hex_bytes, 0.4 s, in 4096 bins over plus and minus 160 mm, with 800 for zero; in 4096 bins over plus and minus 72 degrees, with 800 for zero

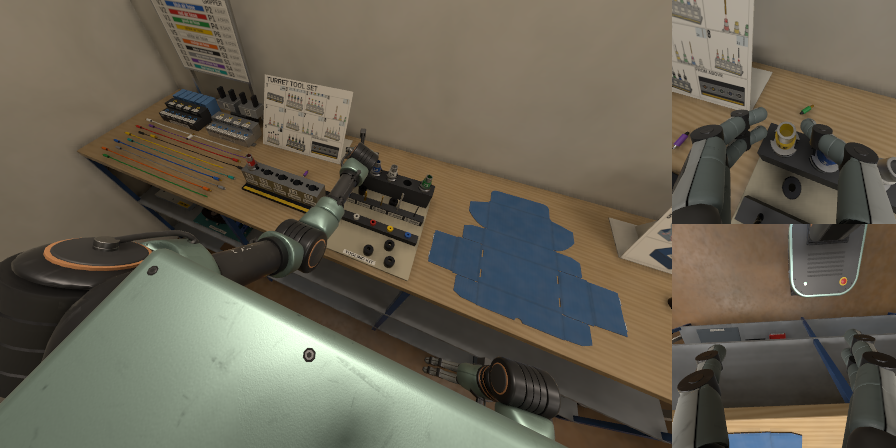R 306 691 -19, 0 100 1, -91 0 42, 126, tips 0 -75 146, 12 74 147, -12 74 147. L 96 568 695, 9 57 81, 99 0 -12, 37, tips 0 27 146, 12 -26 147, -12 -27 147. Base. Head 24 57. Camera 737, 0 84 55, 100 0 0

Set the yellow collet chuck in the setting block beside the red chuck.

800800800800800800000800800800800800800800800800804840805800800800B63800800800800800800800800800800800800800800
